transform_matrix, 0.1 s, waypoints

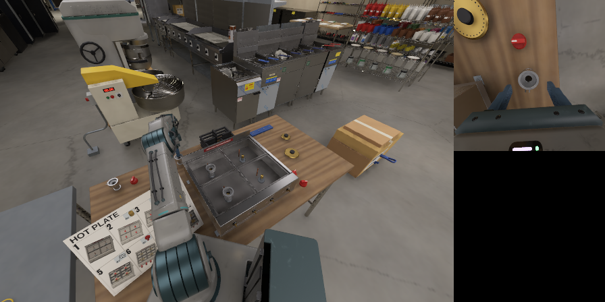R 415 -610 113, 0 0 -100, 63 -77 0, 74. Base. Head -78 44. Camera -59 70 857, 15 -70 -70, -98 -22 0
matrix: 0.773 0.635 0.003 0.415 0.635 -0.773 0.003 -0.610 0.004 -0.001 -1.000 0.113; gripper: 0.074
base: 0.000 0.000 0.000
head: -1.353 0.773

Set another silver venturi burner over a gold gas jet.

matrix: 0.868 0.497 0.011 0.410 0.497 -0.868 0.004 -0.611 0.012 0.002 -1.000 0.068
head: -1.342 0.774
